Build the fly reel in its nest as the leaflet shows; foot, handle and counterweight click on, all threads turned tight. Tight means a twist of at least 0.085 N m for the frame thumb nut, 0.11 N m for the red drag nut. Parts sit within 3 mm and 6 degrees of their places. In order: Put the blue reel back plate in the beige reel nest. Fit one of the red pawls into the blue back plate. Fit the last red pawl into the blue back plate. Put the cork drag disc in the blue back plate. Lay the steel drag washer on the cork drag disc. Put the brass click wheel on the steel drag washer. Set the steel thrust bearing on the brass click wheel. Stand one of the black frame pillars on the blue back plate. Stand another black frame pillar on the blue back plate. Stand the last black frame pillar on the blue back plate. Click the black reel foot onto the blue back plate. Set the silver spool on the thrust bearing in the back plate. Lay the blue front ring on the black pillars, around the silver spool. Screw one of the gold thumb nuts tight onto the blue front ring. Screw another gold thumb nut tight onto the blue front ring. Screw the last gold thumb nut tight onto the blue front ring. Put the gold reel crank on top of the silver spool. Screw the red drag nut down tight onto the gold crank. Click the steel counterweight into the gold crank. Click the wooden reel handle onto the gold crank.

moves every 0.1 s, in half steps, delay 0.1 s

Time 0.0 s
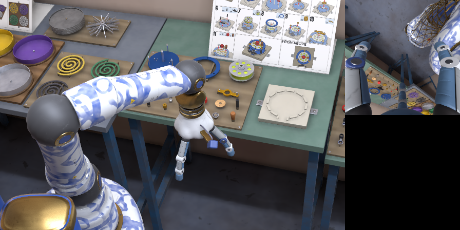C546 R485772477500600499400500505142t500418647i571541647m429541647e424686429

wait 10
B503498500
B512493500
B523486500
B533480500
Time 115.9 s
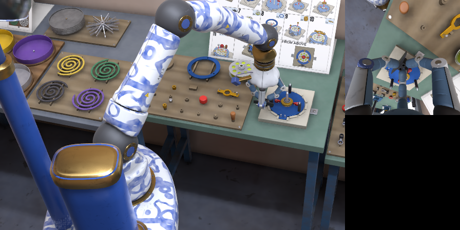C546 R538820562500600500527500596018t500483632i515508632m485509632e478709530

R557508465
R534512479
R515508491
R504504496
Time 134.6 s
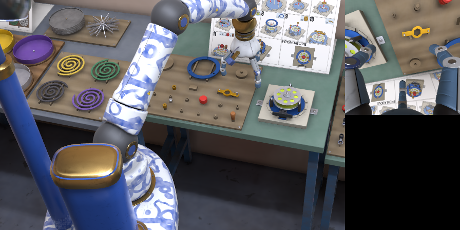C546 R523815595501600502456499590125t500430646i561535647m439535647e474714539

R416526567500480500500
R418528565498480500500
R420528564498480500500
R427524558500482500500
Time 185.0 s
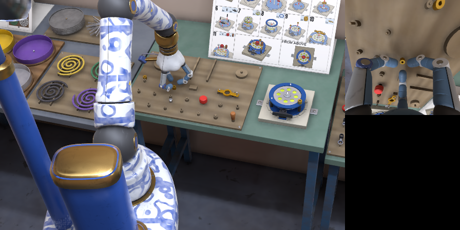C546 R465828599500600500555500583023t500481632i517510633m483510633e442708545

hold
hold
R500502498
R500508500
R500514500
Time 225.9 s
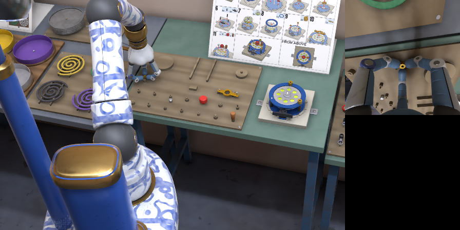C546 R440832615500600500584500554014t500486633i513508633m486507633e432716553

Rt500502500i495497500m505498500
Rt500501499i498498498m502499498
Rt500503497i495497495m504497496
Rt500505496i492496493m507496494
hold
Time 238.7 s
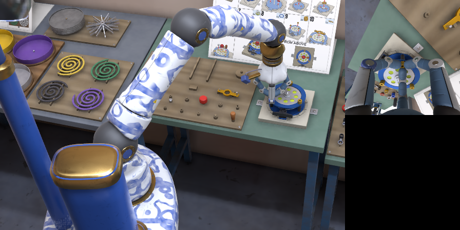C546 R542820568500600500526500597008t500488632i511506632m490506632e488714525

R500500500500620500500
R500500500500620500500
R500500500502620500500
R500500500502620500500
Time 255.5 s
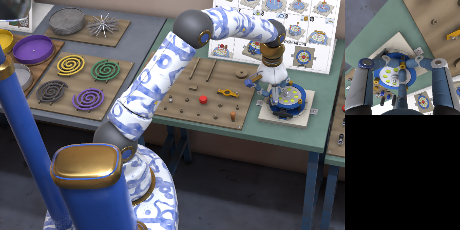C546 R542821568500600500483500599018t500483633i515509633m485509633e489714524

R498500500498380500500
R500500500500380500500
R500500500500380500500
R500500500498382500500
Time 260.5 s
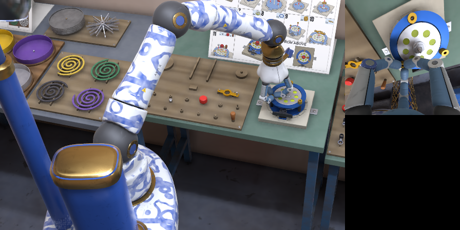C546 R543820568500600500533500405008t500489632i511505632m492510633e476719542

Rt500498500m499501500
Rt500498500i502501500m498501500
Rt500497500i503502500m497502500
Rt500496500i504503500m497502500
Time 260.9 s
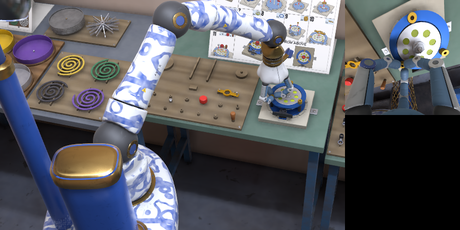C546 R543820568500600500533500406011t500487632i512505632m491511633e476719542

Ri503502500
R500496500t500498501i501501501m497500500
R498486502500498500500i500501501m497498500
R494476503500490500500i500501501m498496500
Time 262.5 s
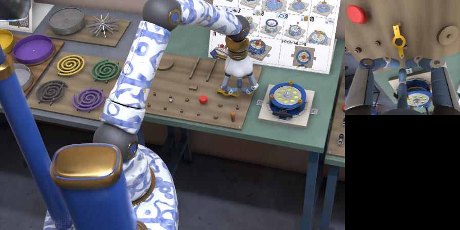C546 R518824582500600500589500545014t500485633i513507633m487508632e470711538

R494504503500486500500
hold
hold
hold
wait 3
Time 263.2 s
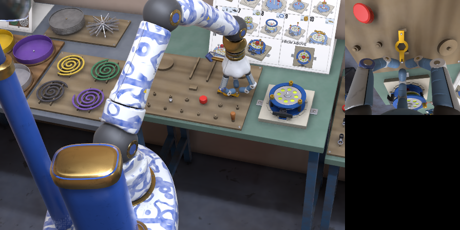C546 R517825583500600500585500553014t500485633i513507633m487508632e470711538

R500504500
R498508500
R498514500
R498520498t500503500i497499500m502499500
R500518498t500505500i495498500m504498500
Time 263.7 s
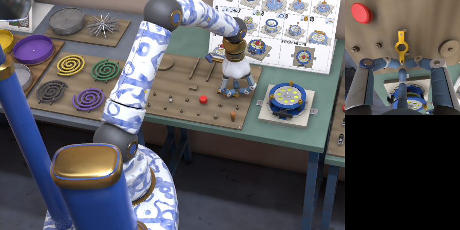C546 R516827583500600500585500553014t500485633i513507633m487508632e471712539

R500512500t500505500
R500504500500498500500t500505500i495497500m504498500
Rt500505500i496497500m504497500
Rt500505500i496497500m504497500
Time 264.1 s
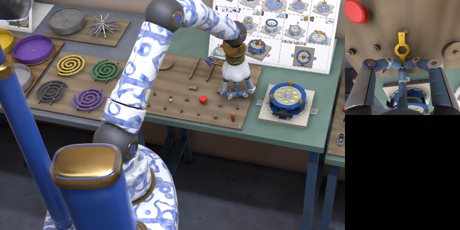C546 R516829583500600500584500554005t500490633i509506633m491506632e472713540

R500500500t500501499i499499499m501499499
Rt500504496i494496494m506497495
Rt500507493i489494490m510494490
Rt500510492i487492488m513493489
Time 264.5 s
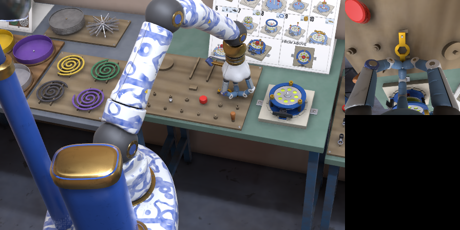C546 R516829583500600500584500554001t500492633i507504633m492505633e472713540

Rm512493490
Ri488492490
hold
hold
R502494498
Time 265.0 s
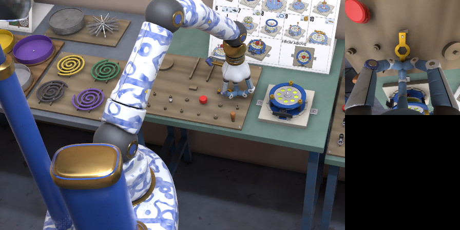C546 R516830583500600500584500554000t500493632i507504632m493504631e472713540

R506486497
R521472492
R539460487500496500500
R560450479500494500500
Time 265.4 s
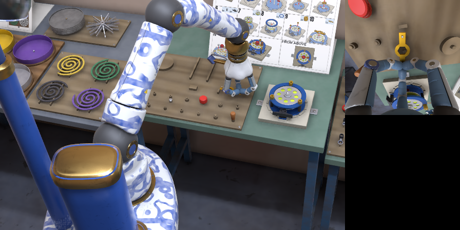C546 R519826582500600500584500554000t500493632i507504632m492504631e472712538

R574446474500494500500
R587452471500492500500
R591464470500492500500
R595478468500492500500
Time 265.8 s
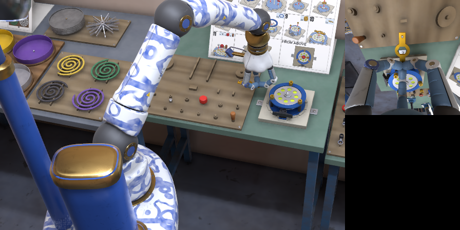C546 R535815577500600500581500559000t500493632i507504632m492504631e478712534

R593488468500492500500
R587496469498492500500
R579500473500492498500
R564510479500494498500
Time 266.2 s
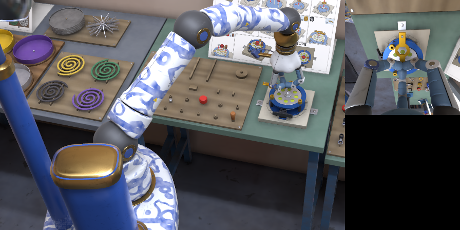C546 R554813571499600500577501564000t500493632i507504632m492504631e489719531

R546516484
R525520492500498500500
R510516497
R502508500
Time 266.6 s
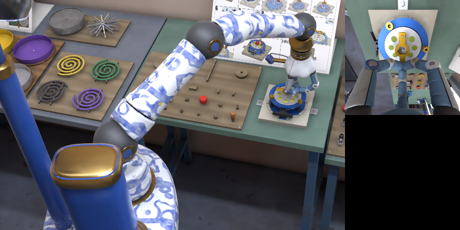C546 R562816568499600500575501566000t500493632i507504632m492504631e496727529

R500504500500500498500
hold
hold
hold
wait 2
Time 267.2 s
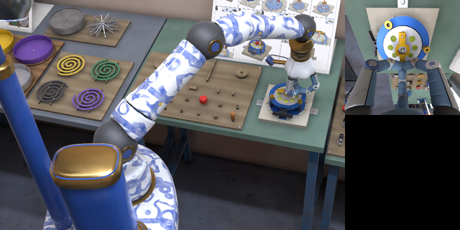C546 R563817568500600500575500566000t500493632i507504632m492504631e496727529

R500500500502502502500
R500502500504502502500
R500504500504502502500
R500504500
R500506498m512494491
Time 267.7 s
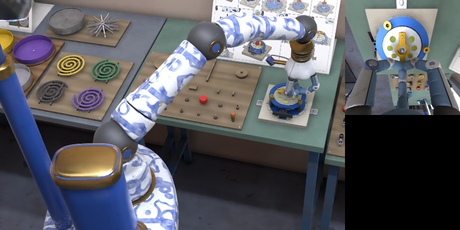C546 R563818568499600502576500565000t500493632i507504632m492504631e496727529

R500508498
R500508500
R500508500
hold
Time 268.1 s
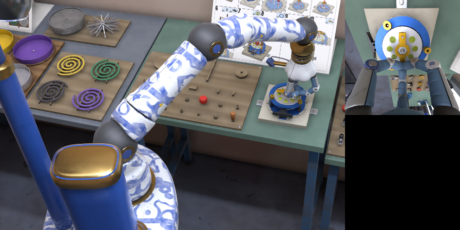C546 R563819568498600502576500565000t500493632i507504632m492504631e497728529

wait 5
Rm513494490
hold
hold
R500498502
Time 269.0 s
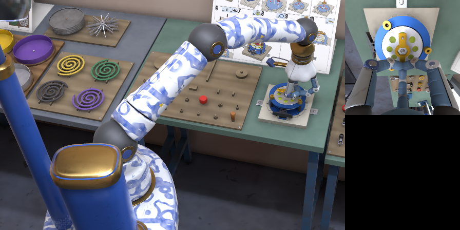C546 R563819568498600502576500565000t500493632i507504632m492505632e497728529

R500494500
R500492500
R500490500
hold
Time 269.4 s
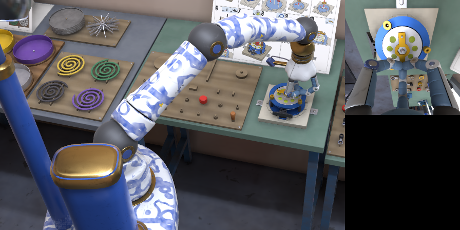C546 R563818568498600502576500565000t500493632i507504632m493505632e497728529

R500496500
hold
hold
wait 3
R500502500504502496500i488494491m512493489
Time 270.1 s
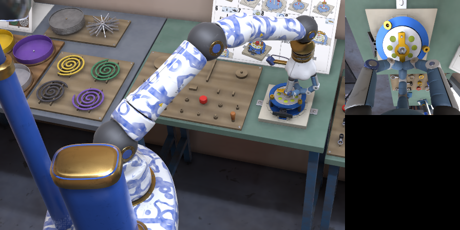C546 R563818568499600502576500565000t500493632i507504632m493505632e496727528

R500502498505504492500
R500502498505504492500
hold
R500506500502502498500
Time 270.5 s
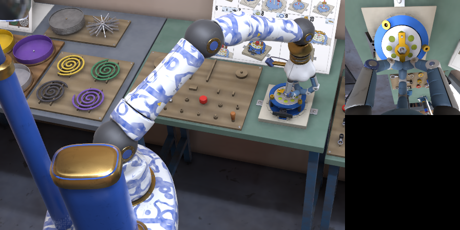C546 R563818568503600505578495563000t500493632i507504632m493505632e495725528

R500508500
R500508500
R500506500
hold
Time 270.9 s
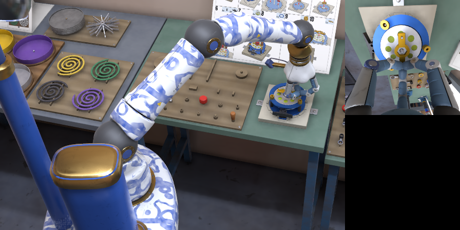C546 R563819568503600506578494562000t500493632i507504632m492505632e495724528

R500504500
hold
hold
hold
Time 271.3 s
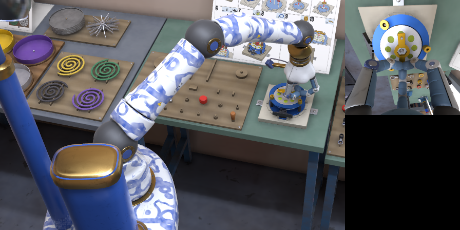C546 R563820568503600506578494562000t500493632i507504632m492505632e495725528

hold
hold
R498498500500502500500
R498496502500504500500
R498498500498498500500
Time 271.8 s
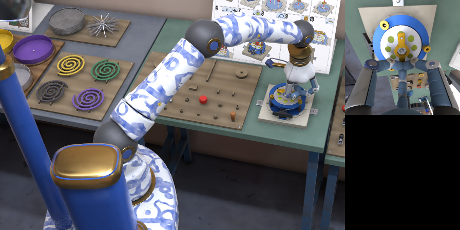C546 R563819568503600506579494561000t500493632i507504632m492505632e495725528

R500500500498492498500
R500498498500498498500
R500498498500506500500
R502498498500502500500
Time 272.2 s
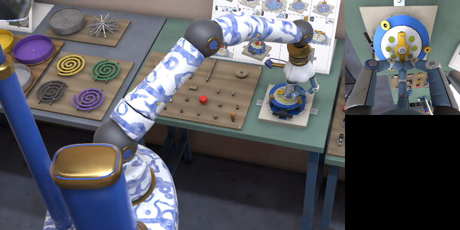C546 R563819568504600505578494562000t500493632i507504632m492505631e495724528

R502500500500494500500
R502500500500498500500
R502500502500506500500
R500500502500502500500
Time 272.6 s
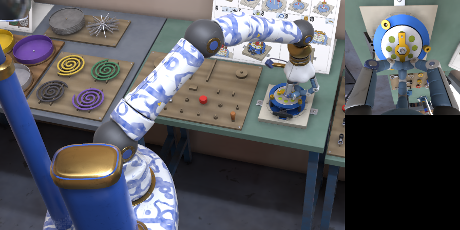C546 R563819568503600505578494562000t500493632i507504632m493505631e495724528

R498500502500494500500
R498500500500496500500
R500502498500502500500
R500504498
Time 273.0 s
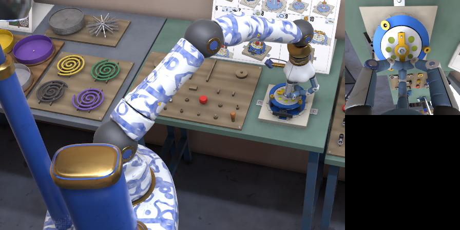C546 R563819568503600505577494563000t500493632i507504632m493505631e495724528

hold
R500502500
hold
hold
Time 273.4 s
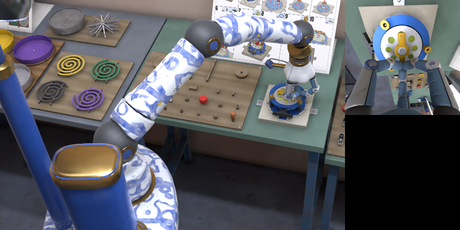C546 R563820568503600505578494563000t500493632i507504632m492505631e495725528

hold
hold
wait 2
Rt500504497i494497496m507496495
Rt500499500i499500500m501500500
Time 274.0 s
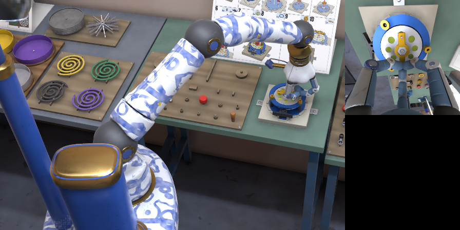C546 R563820568503600505578494563000t500493632i507504632m492505631e495725528

Ri501500500m499500500
Rt500498500i502501500m499501500
Rt500498499m498501499
Rt500497499i502501499m498501499
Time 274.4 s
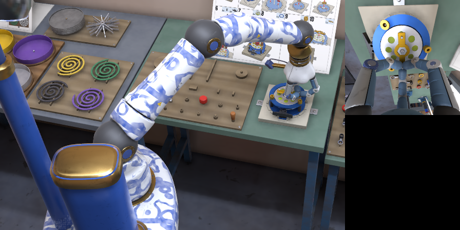C546 R563820568503600505578494563004t500491632i508505632m491506632e495725528

Rt500497500i503502500m497502500
Rt500497500m498501500
Rt500498501m499500501
R500496500
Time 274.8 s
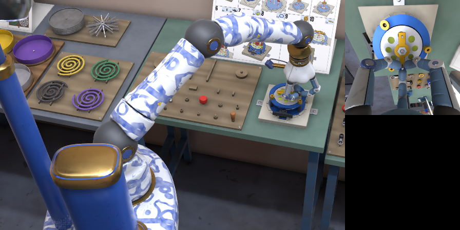C546 R563820568503600505578494563010t500487632i511507632m488507632e495725528

R500484500
R494474499500498500500t500495500i505502500m496502500
R484468503500496500500t500489500i509505500m491505500
R463474507500494500500t500488501i511506500m490506500
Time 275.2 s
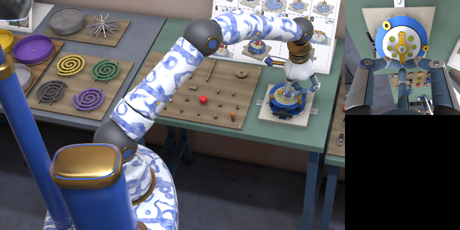C546 R563817568503600505578494563012t500486632i512507632m488507632e494723528

R437486513498492500500t500492500
R412500515498488502500
R396510517496484502500
R388516519496484502500
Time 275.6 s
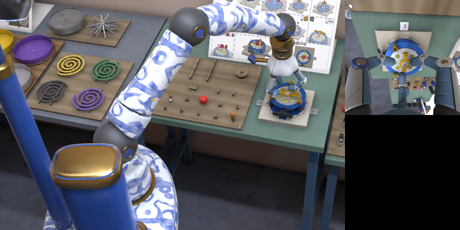C546 R548814570503600505573495569035t500475632i522513632m478512632e487715528

R384520522498484502500
R382522520498484504500
R384522520496482504500
R386520520496482502500
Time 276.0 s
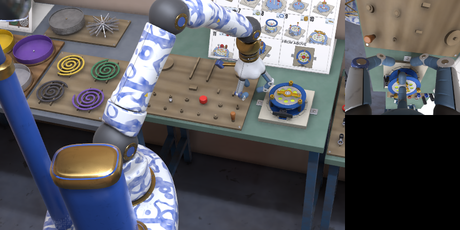C546 R524818574502600503564496577035t500474632i523513632m478513632e475706529

R386520520498484502500
R388522519498484502500
R398520517498484504500
R414516517498488504500
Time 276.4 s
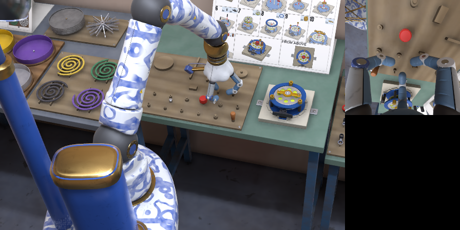C546 R500823578501600501554498584036t500474632i523513632m478513632e465702531

R441510511498492502500
R465506507
R486502503
R496500500
